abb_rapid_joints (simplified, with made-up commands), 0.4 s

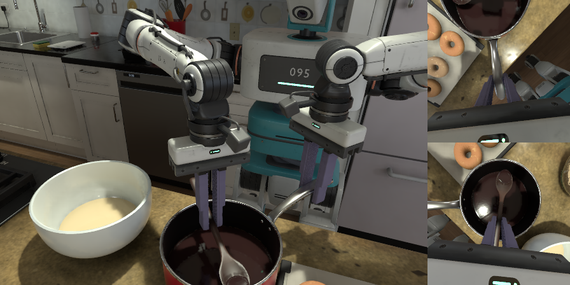R joints 114 21 -110 80 112 -80 13, 531 -92 93, 7 4 -100, 66 -75 1, 15. L joints 123 25 -108 104 -62 80 -148, 403 76 111, 0 0 -100, -64 -77 0, 26. Torso joints 354. Camera 930 56 496, -82 -30 -49, -34 94 1
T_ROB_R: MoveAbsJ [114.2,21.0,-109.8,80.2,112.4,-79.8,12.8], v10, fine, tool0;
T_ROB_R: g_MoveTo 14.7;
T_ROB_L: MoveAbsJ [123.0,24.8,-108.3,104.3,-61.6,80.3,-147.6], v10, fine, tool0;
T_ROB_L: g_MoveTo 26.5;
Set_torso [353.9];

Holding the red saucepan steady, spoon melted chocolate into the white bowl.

T_ROB_R: MoveAbsJ [118.3,34.5,-110.2,99.3,105.3,-65.4,20.0], v200, fine, tool0;
T_ROB_R: g_MoveTo 0.0;
T_ROB_L: MoveAbsJ [123.0,24.8,-108.2,104.2,-61.5,80.4,-147.7], v10, fine, tool0;
T_ROB_L: g_MoveTo 0.3;
Set_torso [353.0];
